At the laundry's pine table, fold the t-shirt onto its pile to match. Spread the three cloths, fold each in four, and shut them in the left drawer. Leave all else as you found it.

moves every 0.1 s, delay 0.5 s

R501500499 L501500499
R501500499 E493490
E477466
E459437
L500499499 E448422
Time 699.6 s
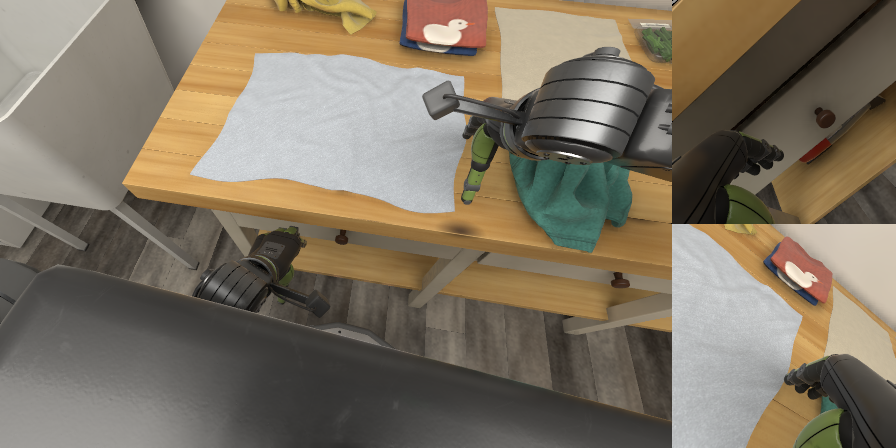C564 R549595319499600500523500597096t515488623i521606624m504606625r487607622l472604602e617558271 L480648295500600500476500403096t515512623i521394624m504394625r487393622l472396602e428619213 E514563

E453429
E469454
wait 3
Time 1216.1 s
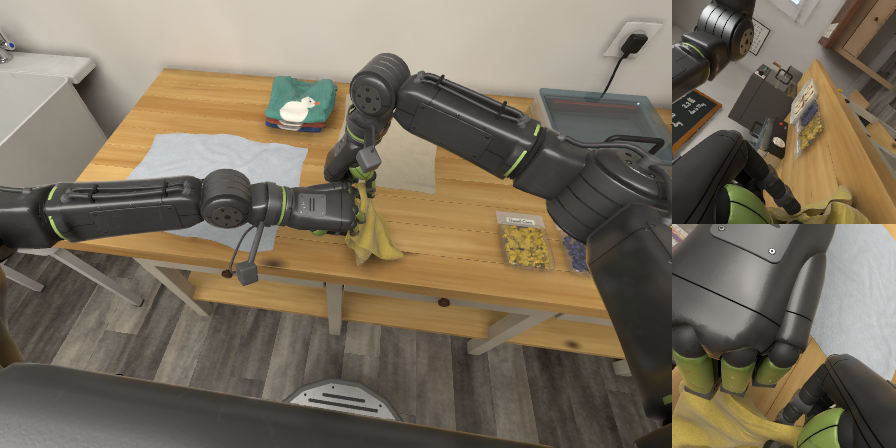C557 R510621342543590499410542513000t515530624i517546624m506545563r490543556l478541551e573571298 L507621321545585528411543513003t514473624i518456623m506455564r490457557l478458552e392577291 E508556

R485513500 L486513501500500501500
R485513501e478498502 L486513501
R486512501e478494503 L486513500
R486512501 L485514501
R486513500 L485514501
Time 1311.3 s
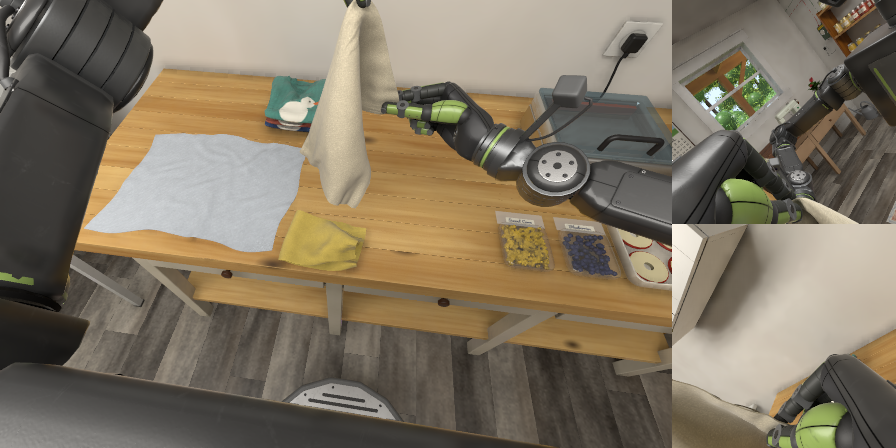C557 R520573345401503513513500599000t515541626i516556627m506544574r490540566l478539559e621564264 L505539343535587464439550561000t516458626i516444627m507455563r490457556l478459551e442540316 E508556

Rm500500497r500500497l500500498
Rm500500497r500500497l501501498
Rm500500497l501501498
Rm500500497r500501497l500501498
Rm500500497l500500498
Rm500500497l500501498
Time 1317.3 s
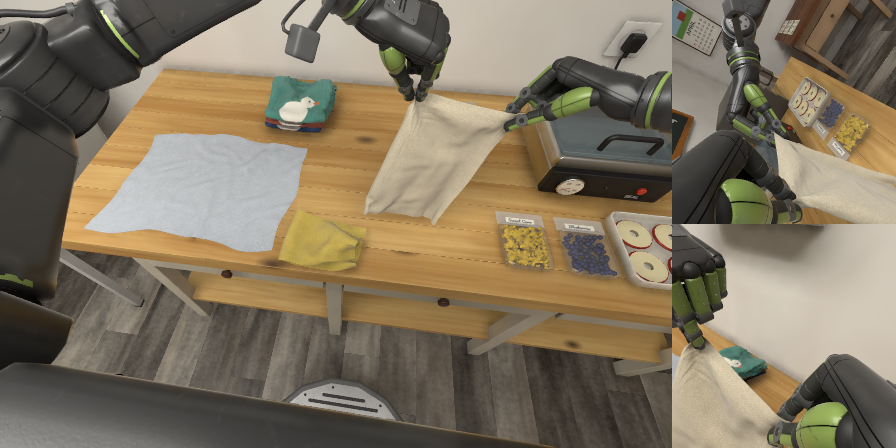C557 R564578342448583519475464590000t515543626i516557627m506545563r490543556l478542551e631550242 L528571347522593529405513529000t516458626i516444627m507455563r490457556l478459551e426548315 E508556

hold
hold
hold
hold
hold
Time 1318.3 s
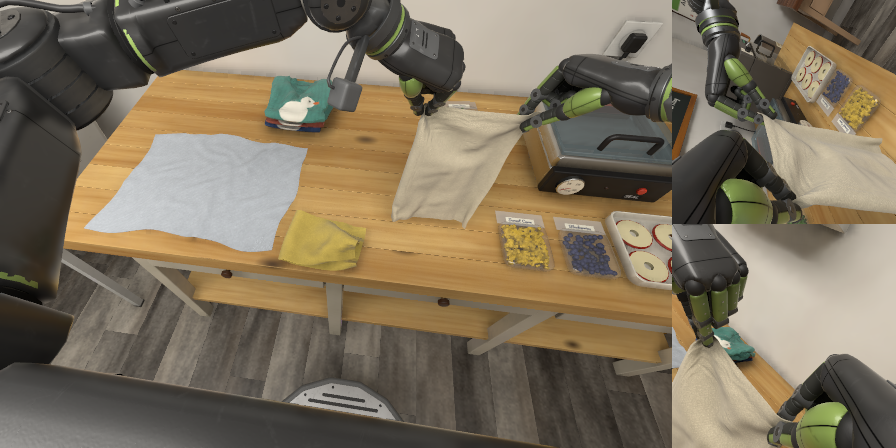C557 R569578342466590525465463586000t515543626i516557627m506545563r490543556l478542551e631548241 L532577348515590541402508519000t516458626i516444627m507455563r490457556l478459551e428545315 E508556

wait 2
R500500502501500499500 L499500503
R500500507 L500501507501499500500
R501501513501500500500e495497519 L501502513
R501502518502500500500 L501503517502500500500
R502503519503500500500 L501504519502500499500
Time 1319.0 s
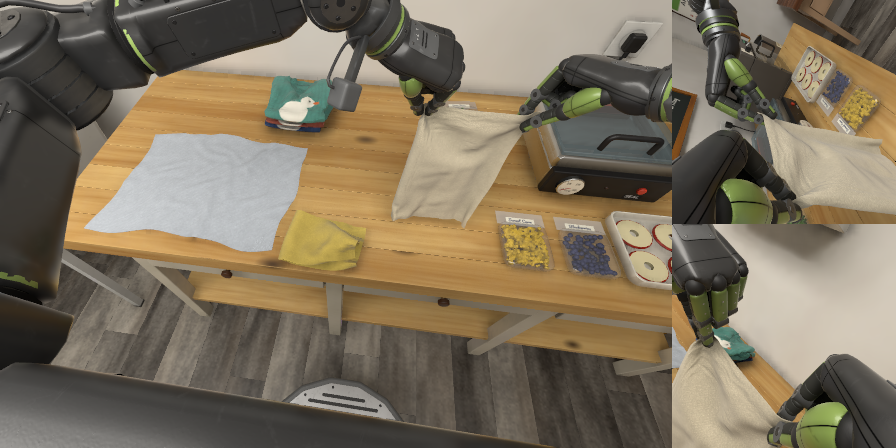C557 R569578342465590525465463586000t515543626i516557627m506545563r490543556l478542551e631548241 L532577348515590540402508519000t516458626i516444627m507455563r490457556l478459551e428545315 E508556

R501505519503500499500 L501506519502500499500
R501506516 L501507516503500500500
R501509512503500499500 L500509512503500500500
R500515508503500500500 L500515508503500499500
R500520506503500500500 L500521506503500499500
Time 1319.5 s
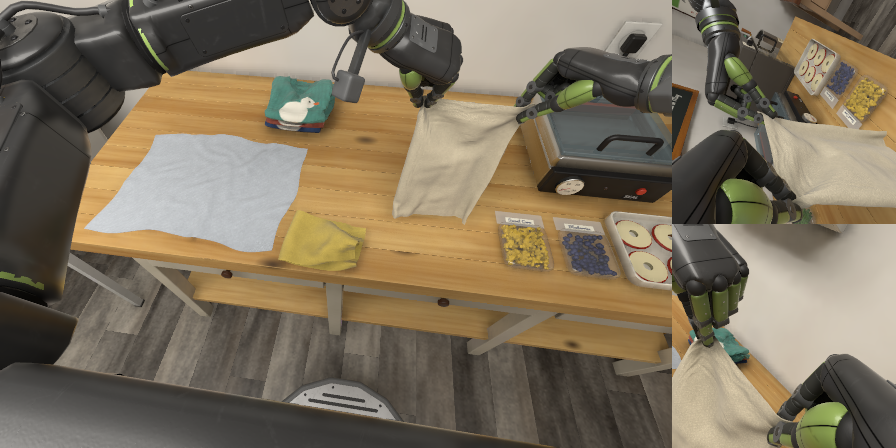C557 R570579349466590527465461585000t515543626i516557627m506545563r490543556l478542551e630548245 L533578355515589542402508519000t516458626i516444627m507455563r490457556l478459551e430547316 E508556

R499520501 L499520502
R498517496 L498517496501499500500
R497512487 L497512487
R496509480 L495510479499500500500e495504499
R495508474499501500500 L495508474
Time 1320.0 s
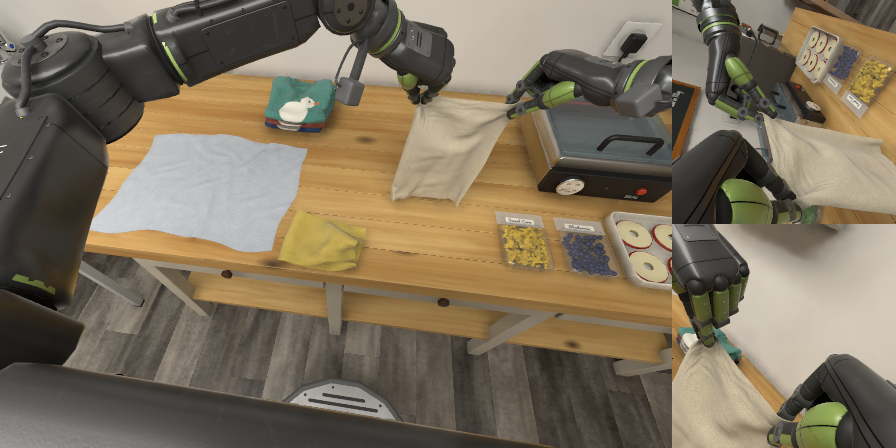C557 R571585357466589531464458583000t515543626i516557627m506545563r490543556l478542551e628550251 L535584363516587546402508519000t516458626i516444627m507455563r490457556l478459551e433551317 E508556

R494507473498500500500e503498493 L495507473499500500500
R494507474498500500500 L495508474498500501500
R495508476 L495508476
R495509477498500500500 L495509477498500501500
R495508477 L496508477
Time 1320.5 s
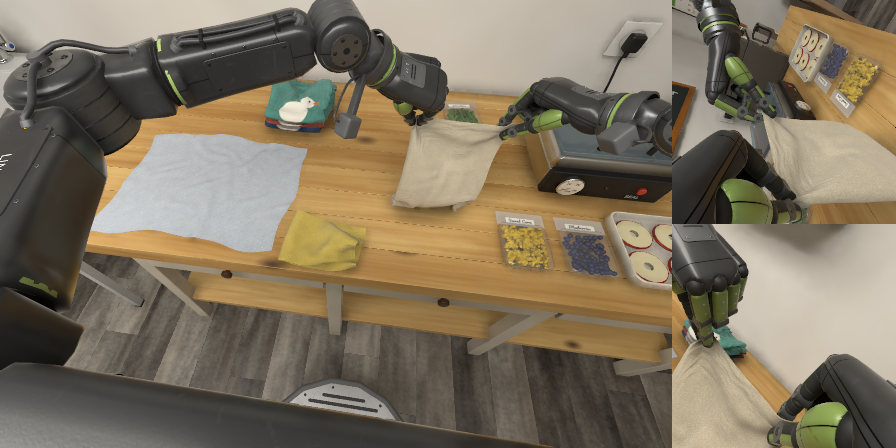C557 R571592352466589532465457583000t515543626i516557627m506545563r490543556l478542551e629553248 L534592358516587546402508519000t516458626i516444627m507455563r490457556l478459551e431555316 E508556

R495507477498500500500 L496508477498500500500
R495508477 L495508476
R495508478498500500500 L495508477499500500500
R495508478 L496508477499500501500
R495507477499500500500 L496508478498500501500
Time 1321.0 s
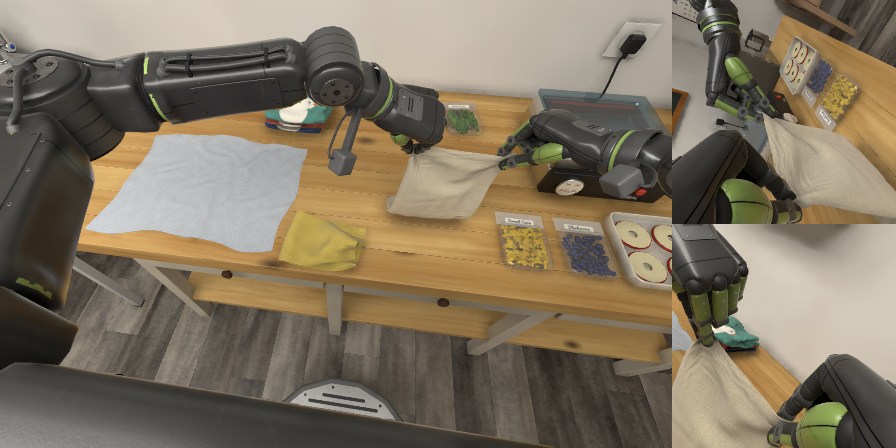C557 R569597340466589529465459584000t515543626i516557627m506545563r490543556l478542551e632553239 L532597345516588544402508519000t516458626i516444627m507455563r490457556l478459551e426556315 E508556

R495508477498500500500 L496508477
R495507478 L496508477498500500500e498505499
R496508478498500500500 L495507477498500500500e499504499
R496508478498500500500 L495507478498500501500e500503500
R495508478497500500500 L496508477497500501500
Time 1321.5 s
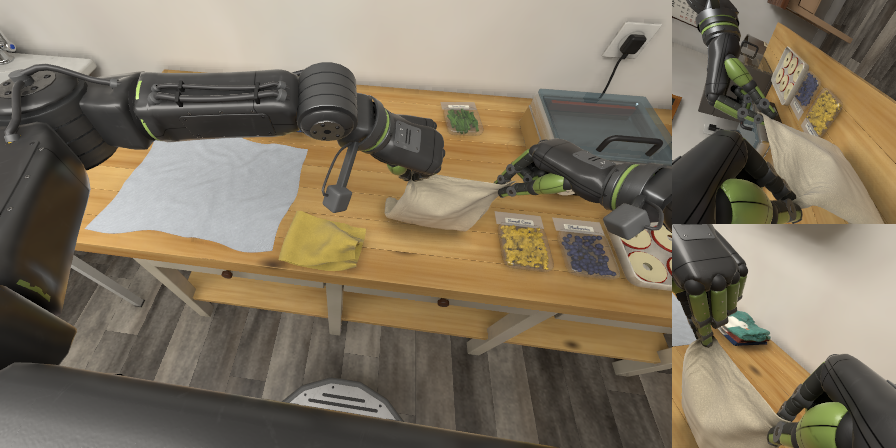C557 R567601328466590527465461585000t515543626i516557627m506545563r490543556l478542551e633554231 L530601334515589542402508519000t516458626i516444627m507455563r490457556l478459551e423559314 E508556

R495508478497500500500 L496508477497500501500
R496507478497500500500 L496507478498500500500
R496508478 L496508478497500500500
R495507478498500501500 L496508478497500501500
R496506480497500501500 L496507480498500501500
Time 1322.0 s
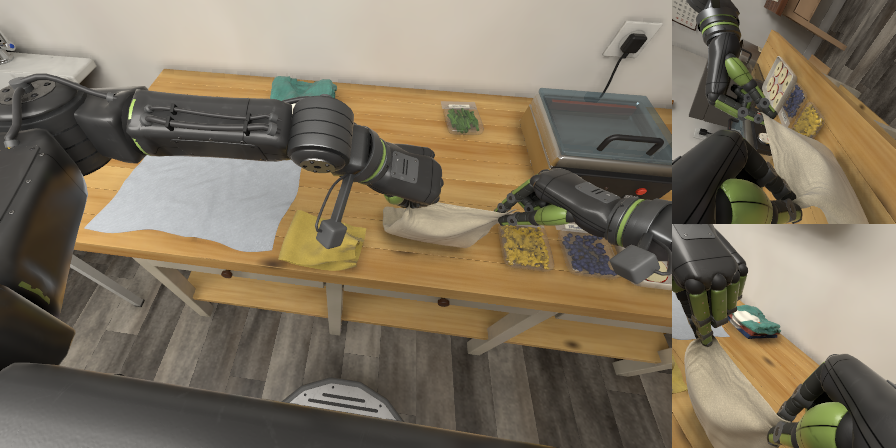C557 R566605317466591524465464587000t515543626i516557627m506545563r490543556l478542551e634554222 L529604323515591539402508518000t516458626i516444627m507455563r490457556l478459551e422560314 E508556

R497506483 L497506482498500500500
R497505488 L497504487
R497503492499500500500 L498503491
R498501495 L498502495
hold
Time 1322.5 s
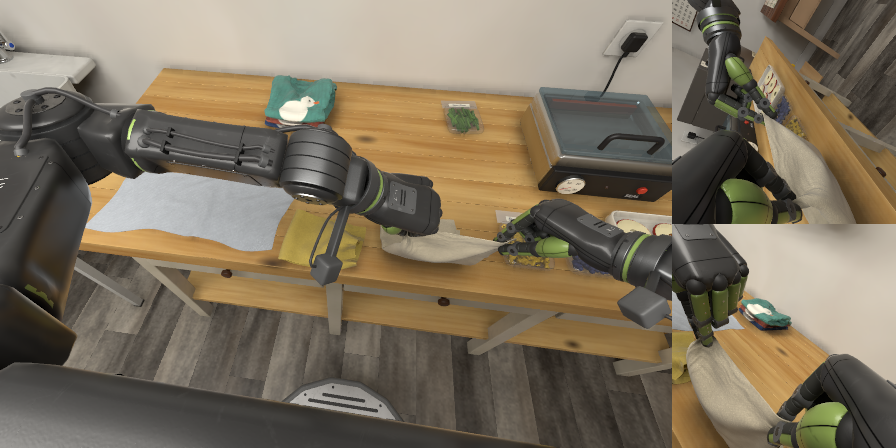C557 R564608306465591520466468588000t515543626i516557627m506545563r490543556l478542551e633554214 L527608312514593534402508518000t516458626i516444627m507455563r490457556l478459551e422564313 E508556

hold
hold
R498501496499499500500 L498500496499500501500
R497501492498498501500 L497501492498500501500
R496502488496496503500 L496502487497500500500
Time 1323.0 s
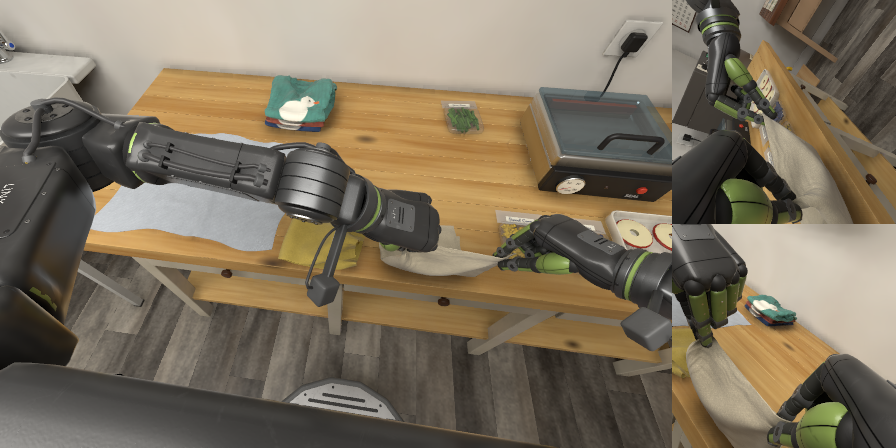C557 R563610301465592518466470589000t515543626i516557627m506545563r490543556l478542551e632554210 L526609307514593533402509517000t516458626i516444627m507455563r490457556l478459551e422566313 E508556

R496503486494495505500 L495503485496500500500
R496505487492495505500 L495505486496500501500
R496507489492495506500 L495507489495500501500
R496509494491496505500 L496509494492500501500
R496511499489498503500 L497511499490500502500
R497512501489499502500 L497513501490500502500
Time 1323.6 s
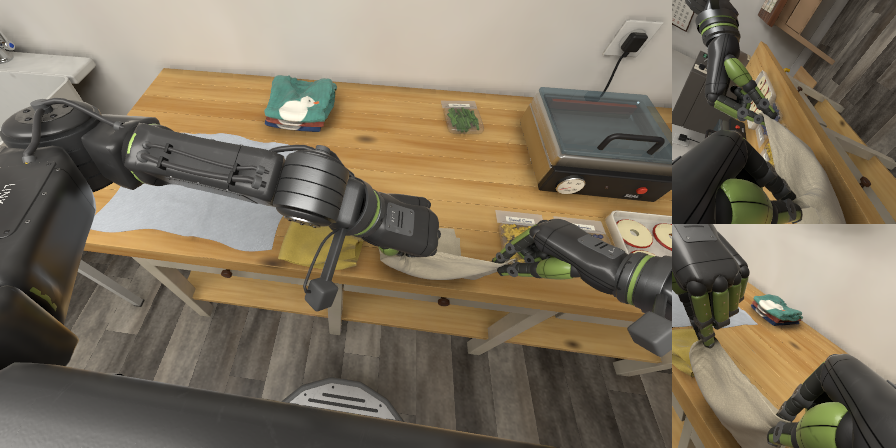C557 R562610299462592514464472589000t515543626i516557627m506545563r490543556l478542551e632553209 L526610304514594530402509517000t516458626i516444627m507455563r490457556l478459551e421567313 E508556

R497513501491500501500 L497513501491500501500
R498511500494500500500 L498511499493500501500
R498508499496500500500 L498508498496500501500
L499504498498500500500
hold
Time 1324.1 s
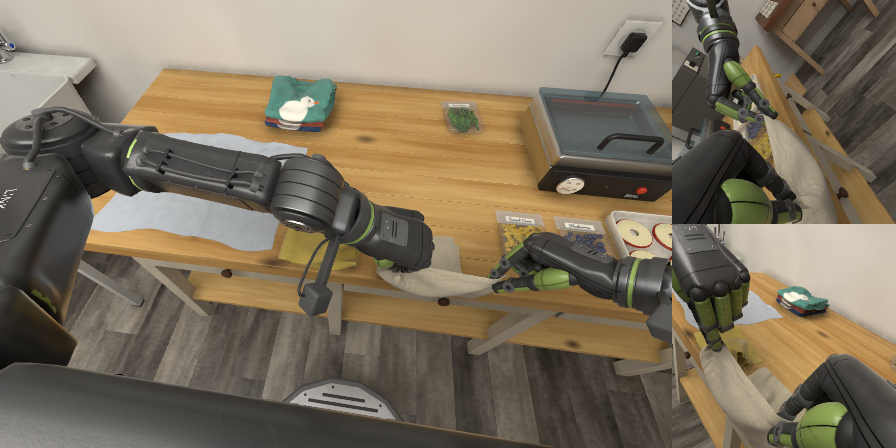C557 R561614294454589496460483590000t515543626i516557627m506545563r490543556l478542551e633554213 L524614300512598518402509516000t516458626i516444627m507455563r490457556l478459551e420569312 E508556

hold
hold
hold
hold
R500500499
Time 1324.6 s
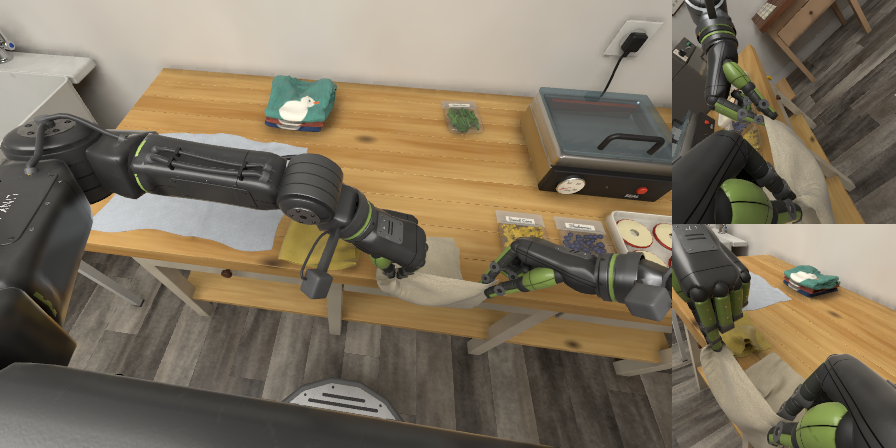C557 R560619294453587486459493591000t515543626i516557627m506545563r490543556l478542551e633555218 L523619300510599507402509515000t516458626i516444627m507455563r490457556l478459551e419570311 E508556

hold
R500501499
hold
R499500499
hold
R499500500499500500500 L498500500
R498501503498501500500e501499517 L498501502499500500500e500495501
R498502507497501499500 L498502506497500501500
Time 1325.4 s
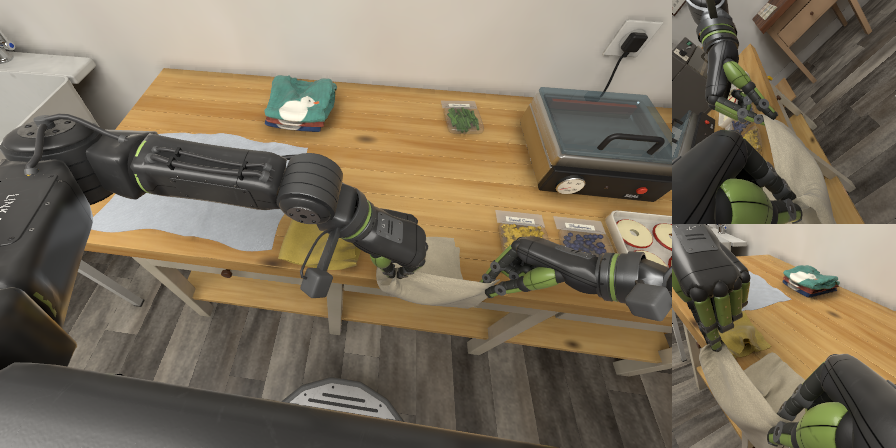C557 R560619295453587486460492591000t515543626i516557627m506545563r490543556l478542551e633555218 L523619300510599507402509515000t516458626i516444627m507455563r490457556l478459551e419570311 E508556

R498502511496501499500 L498503510495500501500
R498505513494502499500 L498505514493499501500
R497505516493502499500 L498505516492499501500
R497506517493502498500 L498506517491500501500
R498506517492502498500 L498507517491500501500
R498507517493502498500 L498507516492499501500
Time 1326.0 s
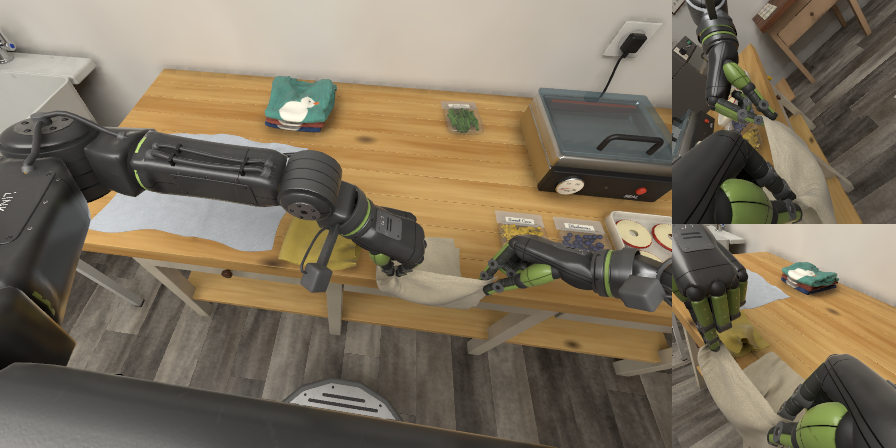C557 R560620297453587484460495592000t515543626i516557627m506545563r490543556l478542551e633555221 L523619302510599505402509515000t516458626i516444627m507455563r490457556l478459551e419569312 E508556

R498507517494502499500 L498508515493499501500
R499508516494501499500 L498509516494500501500
R499509515494500499500 L498509516494500501500
R499510515495499499500 L499510515494499500500
R499510516495499499500 L499511515494499500500
